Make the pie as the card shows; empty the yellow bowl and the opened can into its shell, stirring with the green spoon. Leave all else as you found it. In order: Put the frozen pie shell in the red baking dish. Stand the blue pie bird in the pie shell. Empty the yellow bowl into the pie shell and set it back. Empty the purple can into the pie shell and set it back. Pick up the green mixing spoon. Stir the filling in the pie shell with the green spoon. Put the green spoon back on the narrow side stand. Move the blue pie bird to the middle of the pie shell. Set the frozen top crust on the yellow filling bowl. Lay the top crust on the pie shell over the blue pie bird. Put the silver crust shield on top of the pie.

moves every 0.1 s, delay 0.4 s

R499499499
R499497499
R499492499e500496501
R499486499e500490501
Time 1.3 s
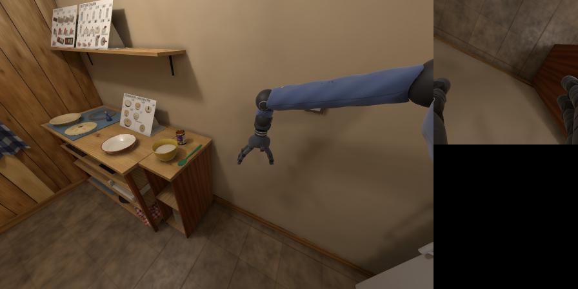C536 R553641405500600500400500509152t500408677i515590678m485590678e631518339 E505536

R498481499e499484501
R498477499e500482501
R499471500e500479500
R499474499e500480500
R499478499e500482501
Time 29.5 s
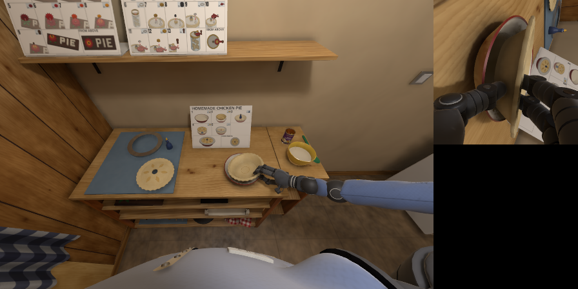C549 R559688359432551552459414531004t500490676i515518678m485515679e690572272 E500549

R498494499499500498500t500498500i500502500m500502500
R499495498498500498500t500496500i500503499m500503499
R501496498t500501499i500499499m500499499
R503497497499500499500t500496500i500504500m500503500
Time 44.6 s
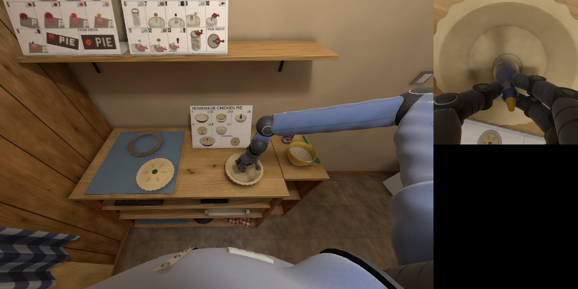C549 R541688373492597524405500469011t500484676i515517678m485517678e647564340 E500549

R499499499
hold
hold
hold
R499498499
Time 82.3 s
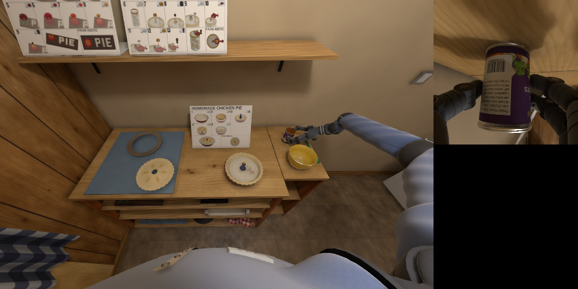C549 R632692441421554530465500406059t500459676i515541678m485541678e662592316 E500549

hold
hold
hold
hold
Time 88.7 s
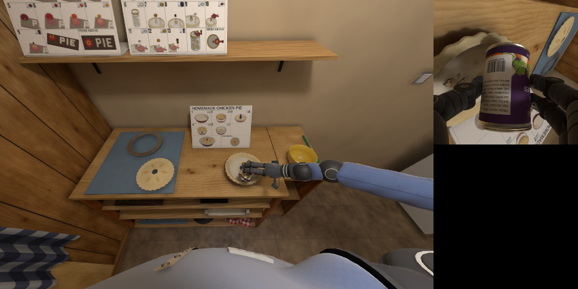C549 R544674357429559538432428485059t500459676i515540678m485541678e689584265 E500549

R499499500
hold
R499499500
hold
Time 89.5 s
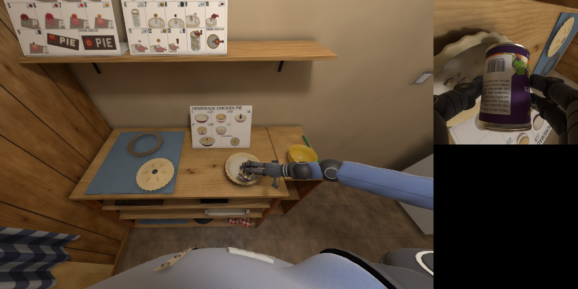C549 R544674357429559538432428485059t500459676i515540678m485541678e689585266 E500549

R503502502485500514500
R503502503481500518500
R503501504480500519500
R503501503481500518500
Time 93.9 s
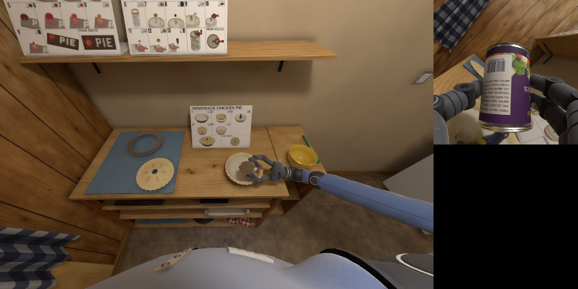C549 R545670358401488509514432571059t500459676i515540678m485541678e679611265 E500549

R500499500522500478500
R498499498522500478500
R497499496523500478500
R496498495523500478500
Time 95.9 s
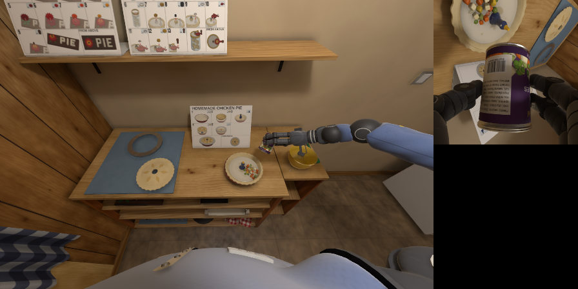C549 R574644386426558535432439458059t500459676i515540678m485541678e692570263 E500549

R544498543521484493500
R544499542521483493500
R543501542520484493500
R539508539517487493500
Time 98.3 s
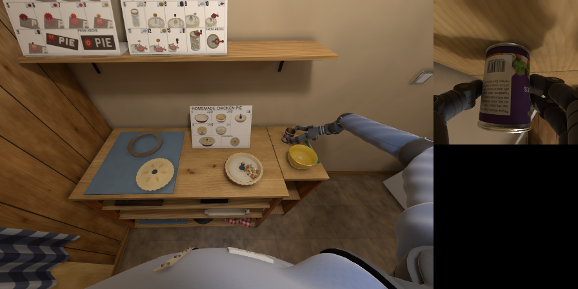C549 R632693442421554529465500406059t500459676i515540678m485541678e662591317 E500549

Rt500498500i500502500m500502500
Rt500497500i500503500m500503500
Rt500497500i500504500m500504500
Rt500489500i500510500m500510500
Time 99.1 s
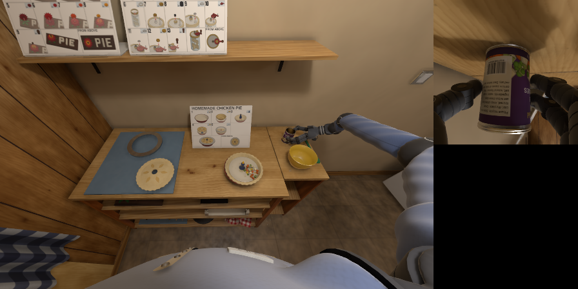C549 R632693442421554529465500406071t500453677i515546678m485546678e661591317 E500549

hold
hold
hold
hold
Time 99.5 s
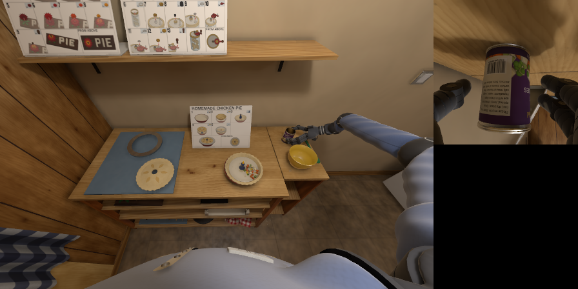C549 R632693442421554529465500406100t500438677i515560678m485560678e662591317 E500549

hold
hold
hold
hold
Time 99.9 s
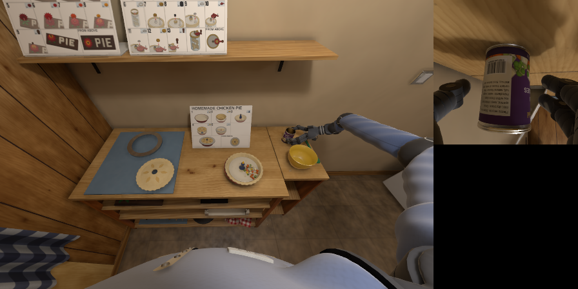C549 R632693442421554529465500406100t500438677i515560678m485561678e662591317 E500549

R502495497
R506491495
R517482491
R526474488
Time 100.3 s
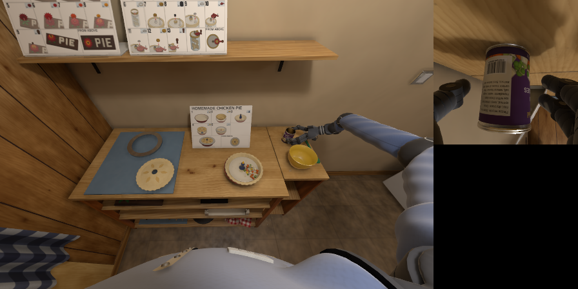C549 R632693442421554529465500406100t500438677i515560678m485561678e662591317 E500549

R529472487
R525475488
R514484492
R504493496
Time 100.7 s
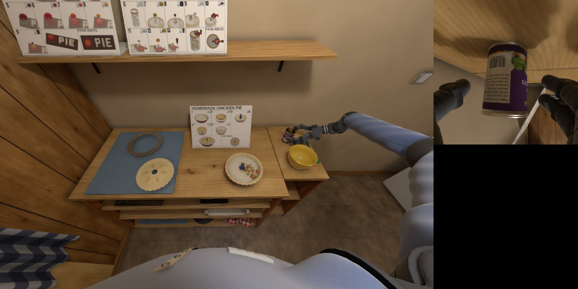C549 R640687439421554530465500406100t500438677i515560678m485561678e665587314 E500549

R498499498
hold
hold
hold
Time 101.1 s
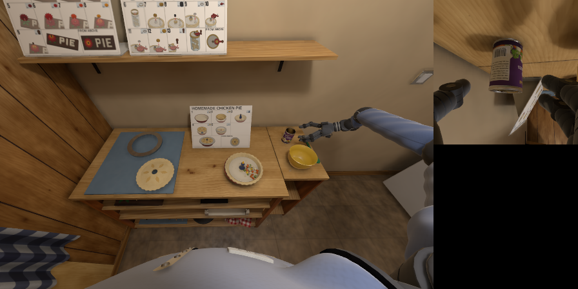C549 R647680437421554530465500406100t500438677i515560678m485561678e668582313 E500549

R498497497
hold
R498498497
hold
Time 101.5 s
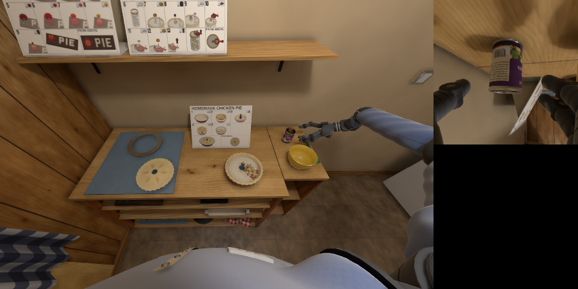C549 R647680436421554529465500406100t500438677i515560678m485561678e668582312 E500549

R498498498
hold
hold
hold
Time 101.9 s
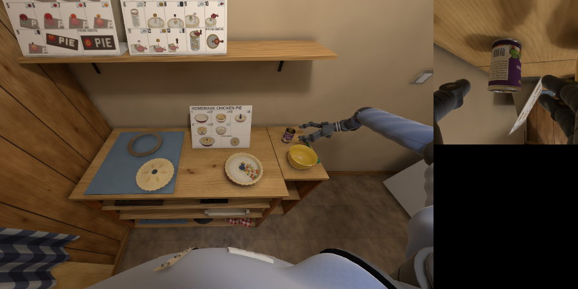C549 R647680436421554529465500406100t500438677i515560678m485561678e668582312 E500549

hold
hold
hold
hold
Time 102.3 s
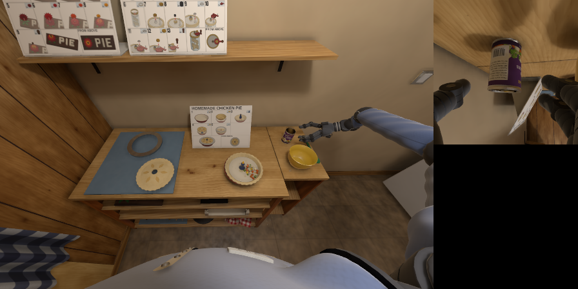C549 R647680436421554529465500406100t500438677i515560678m485561678e668582312 E500549

hold
hold
hold
hold
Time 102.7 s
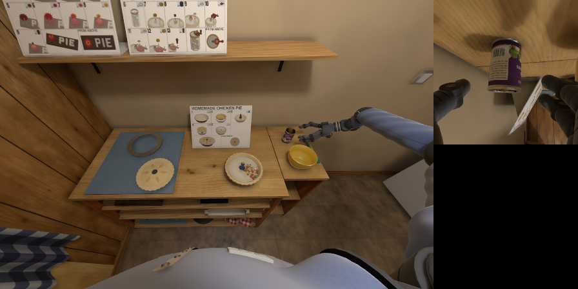C549 R647680436421554529465500406100t500438677i515560678m485561678e668582312 E500549

hold
hold
hold
hold
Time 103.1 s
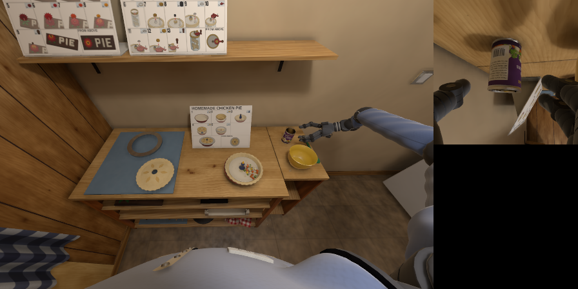C549 R647680436421554529465500406100t500438677i515560678m485561678e668582312 E500549

hold
hold
hold
hold
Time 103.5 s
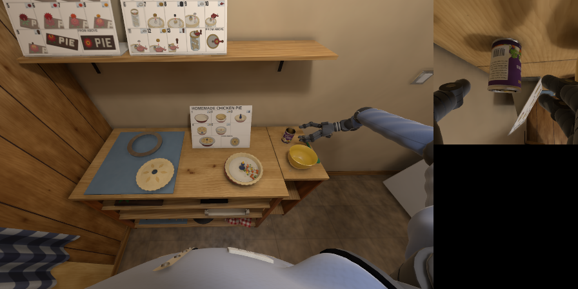C549 R647680436421554529465500406100t500438677i515560678m485561678e668582312 E500549

hold
hold
hold
hold
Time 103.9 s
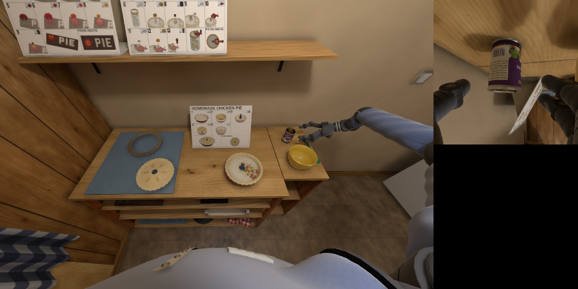C549 R647680436421554529465500406100t500438677i515560678m485561678e668582312 E500549

hold
hold
hold
hold
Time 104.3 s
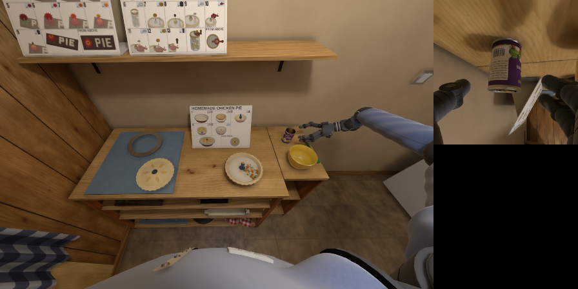C549 R647680436421554529465500406100t500438677i515560678m485561678e668582312 E500549

hold
R498489498t500493500i500507500m500507500
R498478498t500483500i500516500m500516500
R499464498t500477500i500523500m500521500
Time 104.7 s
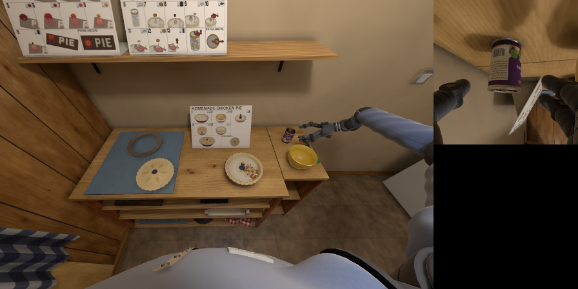C549 R647680436421554529465500406100t500438677i515560678m485561678e668582312 E500549

R499456498t500477500i500520501m500518501
R498460498t500488501
R498472499t500496500i500508499m500509499
R498486499t500496499i500504499
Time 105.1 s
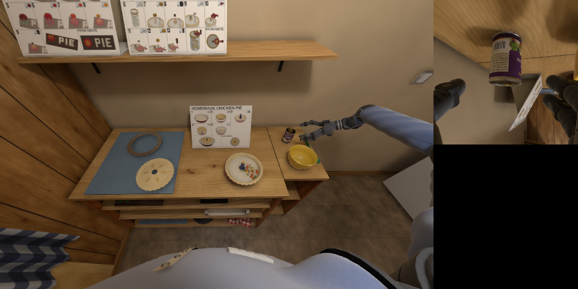C549 R647672436421554530465500406130t500422677i515575678m485575679e671578309 E500549

R498493499t500498499
Ri500501500
Rm500501500
hold
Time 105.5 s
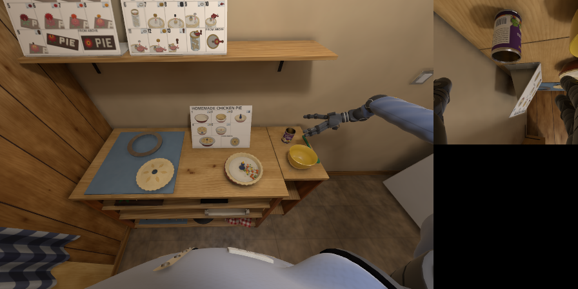C549 R647660436421554530465500406152t500410677i515590678m485589678e674572307 E500549

hold
hold
R498499499
hold
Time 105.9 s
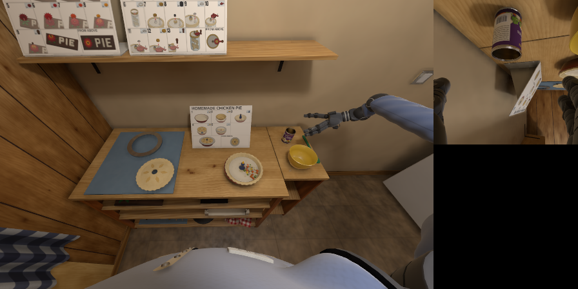C549 R647660436421554529465500406152t500408677i515591678m485591678e674572306 E500549

hold
hold
hold
hold
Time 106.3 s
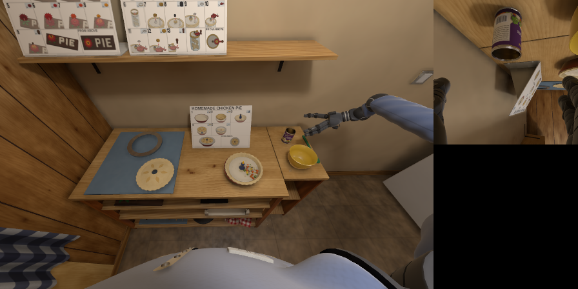C549 R647660436421554529465500406152t500408677i515591678m485591678e674572306 E500549

Rt500501500i500499500m500499500
R499499498498501499500t500509500i500490500m500490500
R501500497496503498500t500512500i500488500m500488500
R502502496493504497500t500511500i500489500m500489500
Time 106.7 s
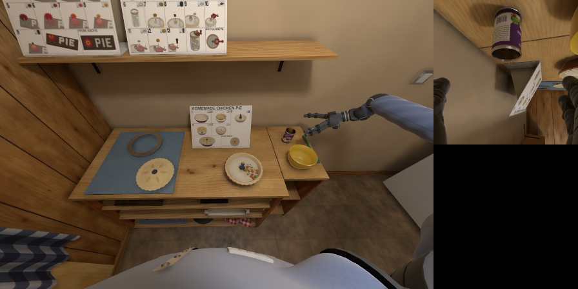C549 R647660436421554529465500406152t500408677i515591678m485591678e674572306 E500549

R504504494490506495500t500508500i500489500m500489500
R504505495489507494500t500506500i500489500m500488500
R505505494488507494500t500506500i500489500m500489500
R505505495488508494500t500506500i500489500m500489500
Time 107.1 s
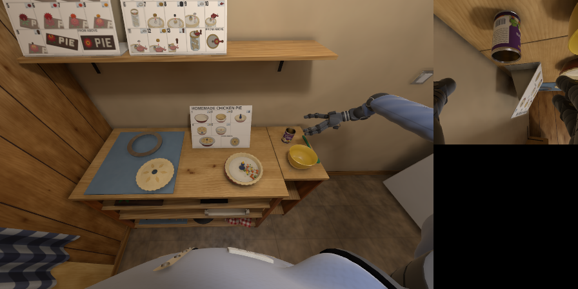C549 R648661435423557529462496408136t500420677i515579678m485579678e674571306 E500549

R505505495488508493500t500507499i500489500m500489500
R505506494488508493500t500507499i500489500m500488500
R505506495489509493500t500508500i500489500m500488500
R505506495489509493500t500509500i500488500m500488500
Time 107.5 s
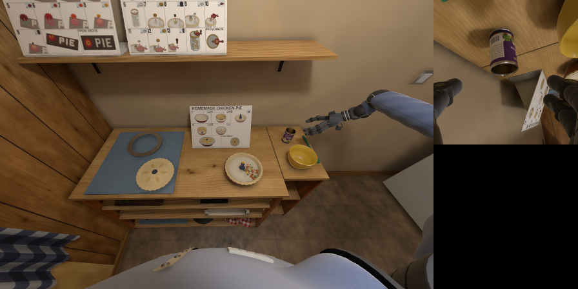C549 R651664434432568526451484414115t500428677i515566678m485566678e674569306 E500549

R505506495489509493500t500509500i500488496m500488495
R504505495490510492500t500509500i500488490m500488489
R504506495490510492500t500509500i500488484m500487483
R505505495490510492500t500509500i500489486m500489487
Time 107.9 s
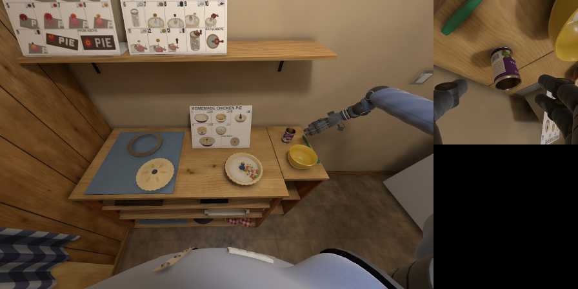C549 R654668432442578523439476425092t500437677i515552678m485551678e674567308 E500549

R505506495491510492500t500511493i500489492m500490493
R505506495491511492500t500512488i500489497m500490498
R505506495491511492500t500512484i500494499m500494499
R504505495492511492500t500512488i500494499m500494499
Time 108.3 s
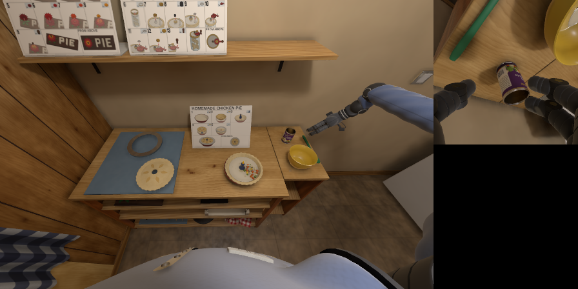C549 R657671431452586519427473437067t500447677i515537666m485536665e674567308 E500549

R505506495493511492500t500509493i500495499m500496499
R505506494493511492500t500507498i500496500m500496500
R505506495493511491500t500505500m500498500
R505506496493512491500t500505500
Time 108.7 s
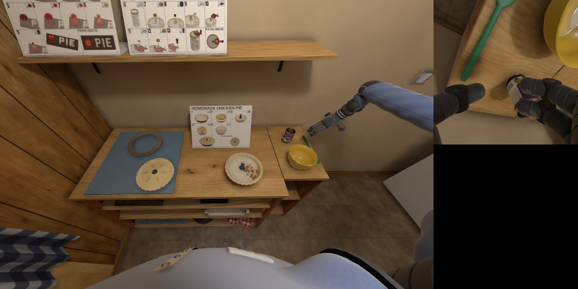C549 R660675429466593513414475455039t500464661i515526660m485525660e672566311 E500549

R505507495494512491500
R505507495494512491500t500505498i500497499m500497499
R505506494495512491500t500501500i500499500m500499500
R504505495495511491500t500504499i500497499m500497499
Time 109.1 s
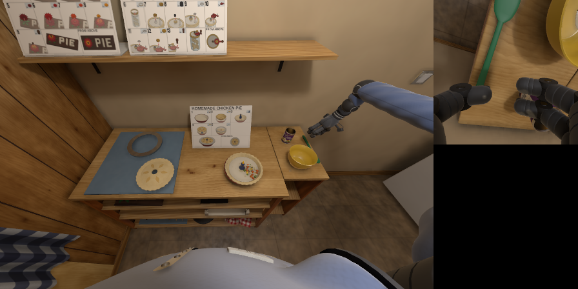C549 R663678427479597509405482473027t500472659i515522660m485522660e670566314 E500549

R504505496496510491500t500501501i500501501m500501501e489499515
R502503497497508493500i500501500e489496517
R502501497498505495500
Ri500501500m500501500
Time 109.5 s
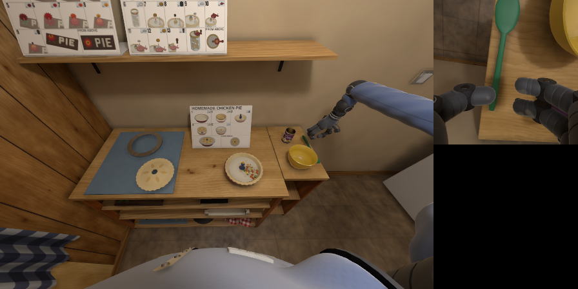C549 R667682425493600503401493491022t500476658i515520660m485520660e668567317 E500549

hold
R499498499500500500500
hold
hold
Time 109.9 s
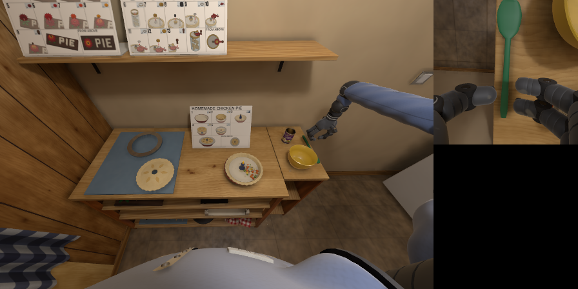C549 R668684424500600501400500499022t500477659i515521660m485521660e666565319 E500549

R498509498
R497522497500499500500
R498532497
R499535498
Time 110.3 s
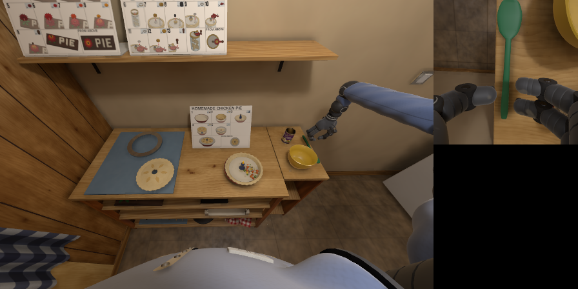C549 R668684425500600500400500499022t500477659i515521660m485522660e666565320 E500549

R499533498e488517512
R499525499e489514510
R498516499
R499510498
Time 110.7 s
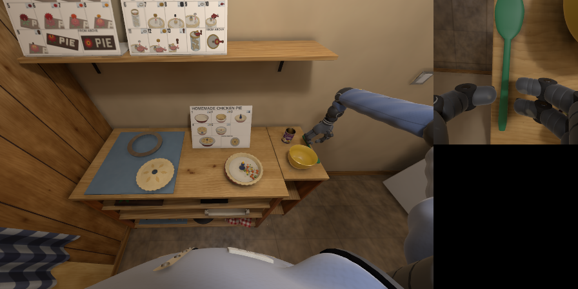C549 R668697424500600500400500498022t500477659i515521660m485522660e663571322 E500549

R499503499
hold
hold
hold
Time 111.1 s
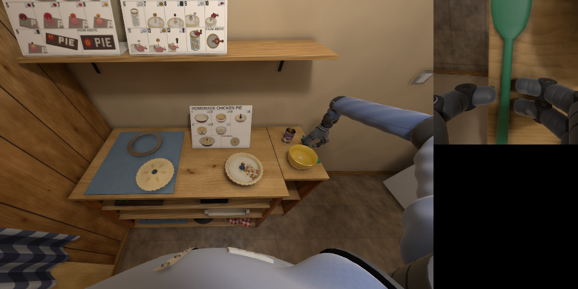C549 R667706424500600500400500498022t500477659i515521660m485522660e661575323 E500549

hold
R499498499
hold
R499498499
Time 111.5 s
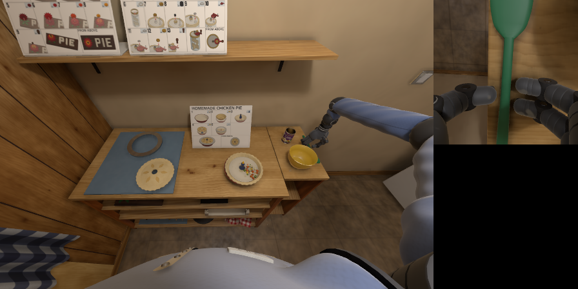C549 R667706424500600500400500498022t500477659i515521660m485522660e661575323 E500549

hold
hold
R499499499
R499501499
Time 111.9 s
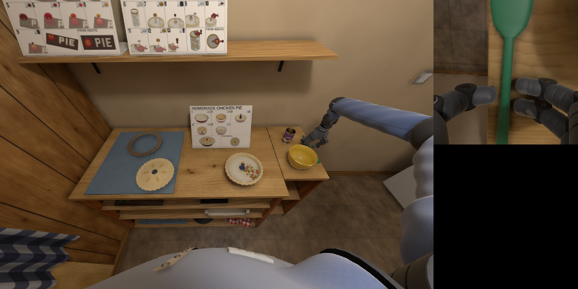C549 R668706424500600500400500498022t500477659i515521660m485522660e661575323 E500549

R499502499
R499502499
R499502499
R499498499
